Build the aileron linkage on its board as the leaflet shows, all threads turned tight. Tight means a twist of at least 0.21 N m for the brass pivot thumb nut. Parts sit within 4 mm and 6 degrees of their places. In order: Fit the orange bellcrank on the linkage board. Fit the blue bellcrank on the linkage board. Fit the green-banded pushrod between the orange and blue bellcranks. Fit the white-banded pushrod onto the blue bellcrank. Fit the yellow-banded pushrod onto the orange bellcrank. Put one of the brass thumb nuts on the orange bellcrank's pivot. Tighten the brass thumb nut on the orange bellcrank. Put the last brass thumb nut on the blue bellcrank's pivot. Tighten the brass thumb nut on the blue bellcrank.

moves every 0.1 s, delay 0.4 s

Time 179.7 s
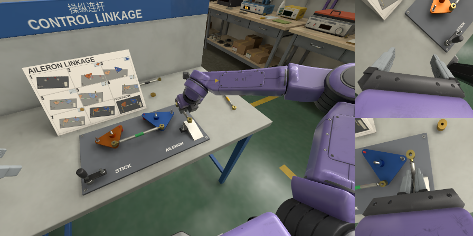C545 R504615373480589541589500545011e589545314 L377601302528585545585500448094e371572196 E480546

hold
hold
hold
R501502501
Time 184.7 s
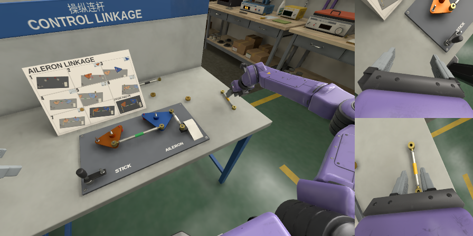C545 R573623414488586550598501522034e606562308 L377601302528585545585500448094e371572196 E480546

R499506504
R498513508
R498520512
R498522514
R498521513
R498517511
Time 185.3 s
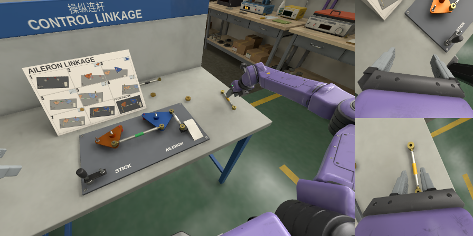C545 R573624415489586550598500521034e606562308 L377601302528585545585500448094e371572196 E480546

R499511506
hold
R500501500
R500500500501500500466
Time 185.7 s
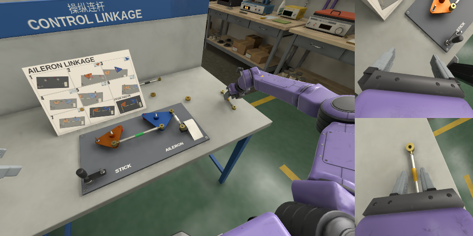C545 R572632419489586550598500521034e601564313 L377601302528585545585500448094e371572196 E480546

hold
hold
hold
hold
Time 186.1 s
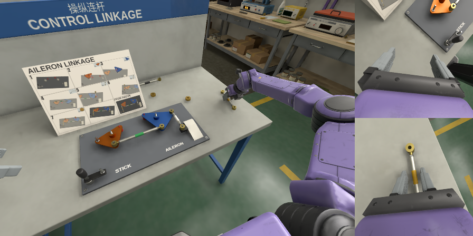C545 R572634420489586550598500521034e599565314 L377601302528585545585500448094e371572196 E480546

hold
R500486500
R499472499
R491456494500499500500
R481450488
R470450481500498499500
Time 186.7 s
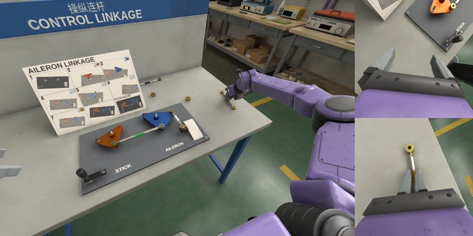C545 R572634420489585551598500521011e600565314 L377601302528585545585500448094e371572196 E480546

R462456476499498499500
R455467471499497500500
R450478468499497500500
R446489465500497500500
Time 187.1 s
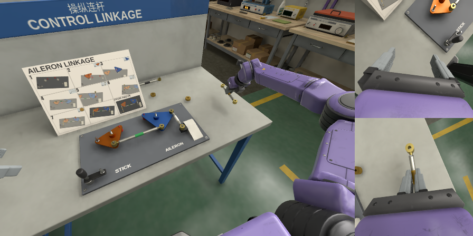C545 R568619418488585551597500522011e601561312 L377601302528585545585500448094e371572196 E480546

R445495464500497500500
R444499464
R445500464499497501500
R445500464499497501500
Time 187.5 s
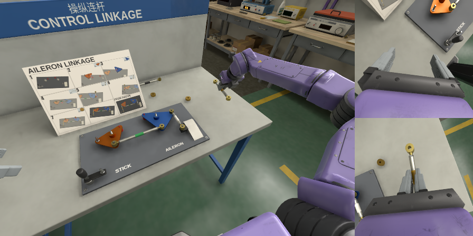C545 R553608408487586550597500525011e603555309 L377601302528585545585500448094e371572196 E480546

R445500464500497500500
R445500464500497500500
R444500465500497500500
R445500464500497500500
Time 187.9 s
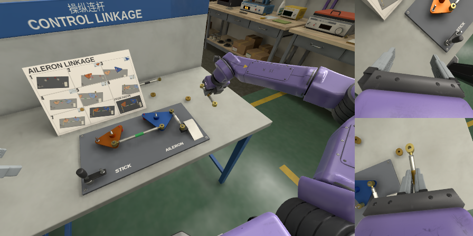C545 R534608395486586550596500528011e601551309 L377601302528585545585500448094e371572196 E480546

R445500464500497500500e469483509
R445500464500497501500e467483508
R445500464499497501500
R445500464499497501500
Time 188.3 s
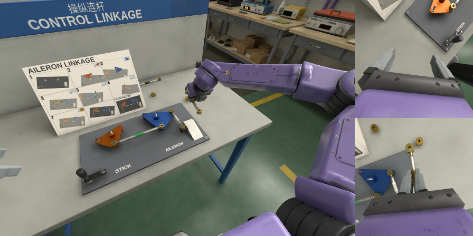C545 R515608383484586549595499531011e594546311 L377601302528585545585500448094e371572196 E480546

R445500465500497500500
R445500465500497500500
R445500464500497500500
R445500464500497500500
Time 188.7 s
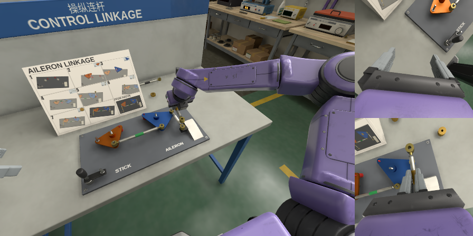C545 R495608370482586548594500534011e583541314 L377601302528585545585500448094e371572196 E480546

R445500464500497501500
R445500464500497501500
R445499464500497501500
R445499464500497500500
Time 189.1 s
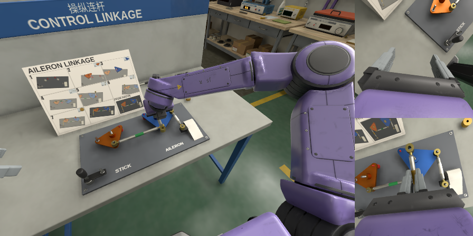C545 R476608358481586548593499537011e568537316 L377601302527585545585500448094e371572196 E480546

R445500464500497500500
R445502464500497500500
R446505464500497501500
R447510465500497501500
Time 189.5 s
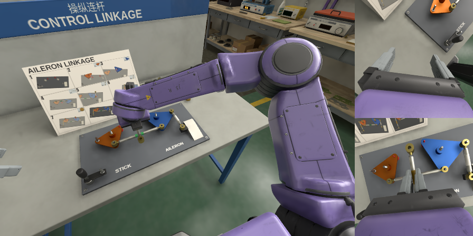C545 R457608345479586547592500540011e551535316 L377601302527585545585500448094e371572196 E480546

R450515467500497501500
R463521475
R477523485
R490518494
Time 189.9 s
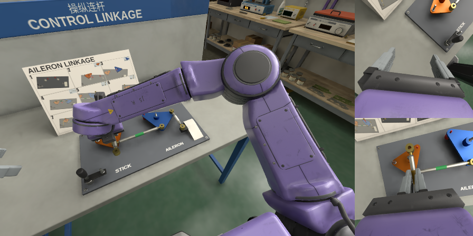C545 R438609333478586547590499543011e533537312 L377601302528585545585500448094e371572196 E480546

hold
hold
hold
hold
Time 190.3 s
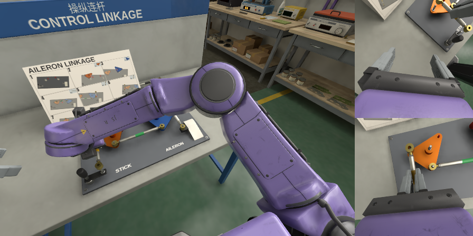C545 R426616325477586546589500545011e519542308 L377601302528585545585500448094e371572196 E480546

R501501501500499500500
R501502501
R500504501
R500505501
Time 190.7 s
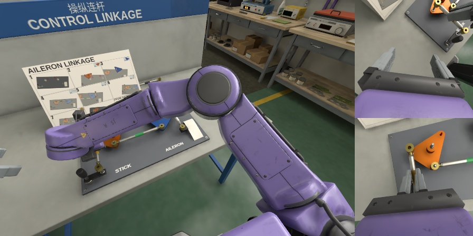C545 R425617324476586546589500545011e517544308 L377601302528585545585500448094e371572196 E480546

R500506501
R500506500
R501507500
R501506500
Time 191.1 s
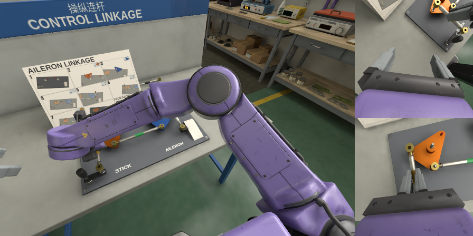C545 R425618324476586546589500546011e518544308 L377601302528585545585500448094e371572196 E480546

R501506500
R500506500
R500506500
R500505500
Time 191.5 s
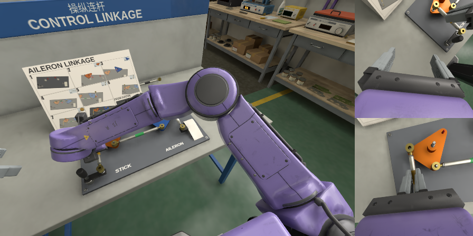C545 R425621325476586546589500546011e517545309 L377601302528585545585500448094e371572196 E480546

R501504500
hold
hold
hold
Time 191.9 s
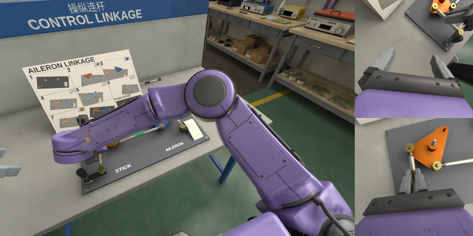C545 R425623325476586546589500546011e517546309 L377601302528585545585500448094e371572196 E480546

R500500500500499500519
hold
hold
hold
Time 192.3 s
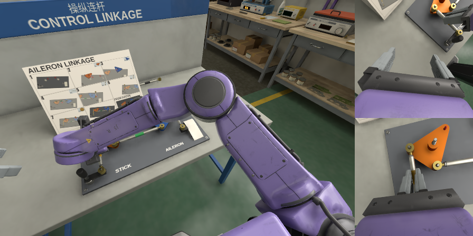C545 R425624325476586546589500546011e517547309 L377601302528585545585500448094e371572196 E480546

R501498500
R501487501e502491496
R504474503500501500520
R516467513500504500500
R530466524500508500500
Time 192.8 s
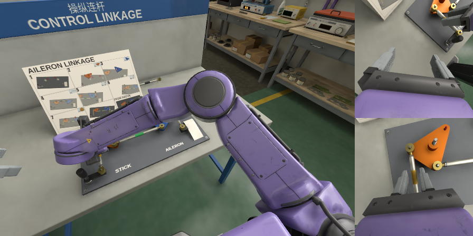C545 R425624325476586546588500547030e517547309 L377601302528585545585500448094e371572196 E480546

R542470533500510499500
R545473536500511499500
R541479532500510499500
R532484525500508500500
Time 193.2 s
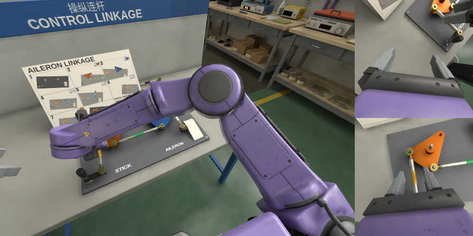C545 R427617326476586546589500545050e519542308 L377601302528585545585500448094e371572196 E480546

R519490515
hold
hold
hold
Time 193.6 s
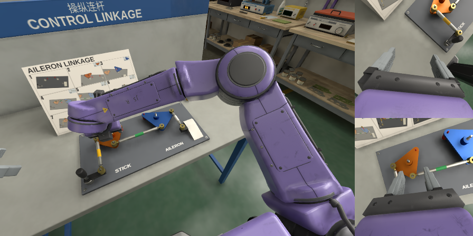C545 R441607338482586549594500534050e531536311 L377601302528585545585500448094e371572196 E480546

hold
hold
hold
B503500501
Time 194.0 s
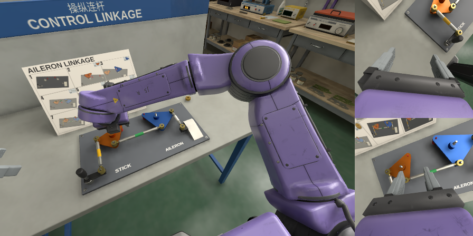C545 R446604341484586549595500531050e535535312 L377601302528585545585500448094e371572196 E480546

B513500504
B528500508
B542500507
B552500507
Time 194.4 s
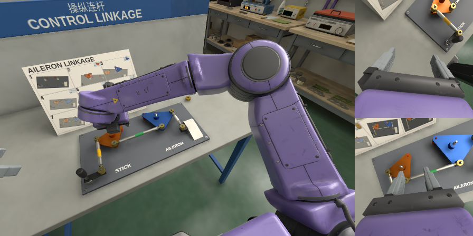C545 R446604341484586549595500531050e535535312 L377601302528585545585500448094e371572196 E480546

B559500510
B561499513
B559499513
B554499515
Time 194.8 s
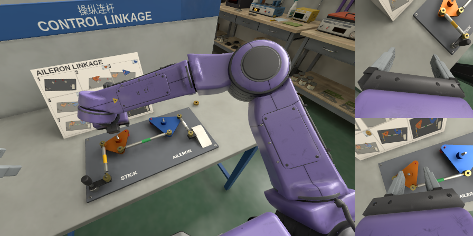C545 R446604342484585550595500531050e537535310 L377601302527585545585500448094e372572195 E480546

B546499514
B533499510
B519499506
hold
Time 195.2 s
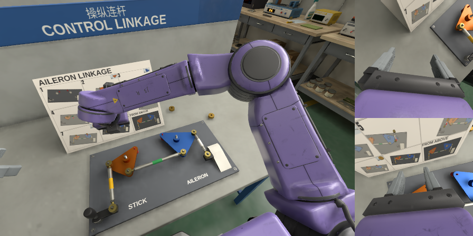C546 R446605341484586549595500531050e537535309 L377601302528585545585500448094e372572194 E480546

hold
hold
hold
hold
